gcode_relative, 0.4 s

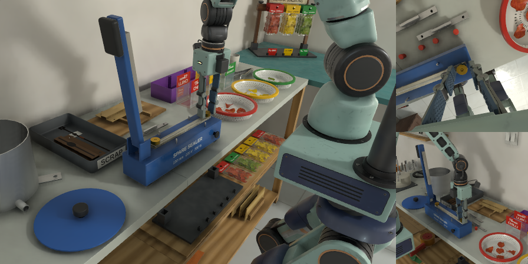R 402 -43 884, 1 0 -100, -17 -98 0, 34. Base. Camera -65 735 1307, 47 -74 -49, -82 -57 7

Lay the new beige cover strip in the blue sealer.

G91 G1 X15.3 Y3.2 Z24.4 A0.0 B-0.1 C11.0 S33.7
